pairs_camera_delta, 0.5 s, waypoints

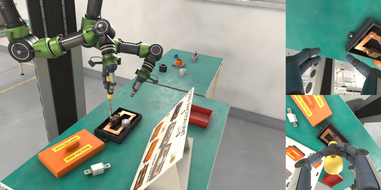R -142 -34 974, -7 87 49, -40 -47 79, 22, tips 0 -21 145, 12 16 146, -12 19 145. L -49 -17 1211, -45 74 50, -18 48 -86, 60, tips 0 39 137, 12 -38 139, -12 -38 139. Base. Camera 685, 6 -87 -49

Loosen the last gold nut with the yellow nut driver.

R: position x=+2 y=-3 z=-6 rotation rx=+2.1 ry=-33.8 rz=-19.5 grip=-14 thumb thumb_x=+0 thumb_y=+27 thumb_z=-11 index index_x=+0 index_y=-21 index_z=-9 middle middle_x=+0 middle_y=-25 middle_z=-11 | L: position x=+1 y=+1 z=+0 grip=-1 thumb thumb_x=+0 thumb_y=+0 thumb_z=+0 index index_x=+0 index_y=+0 index_z=+0 middle middle_x=+0 middle_y=+0 middle_z=+0 | base forward=+0 left=+0 turn_left=+0.0
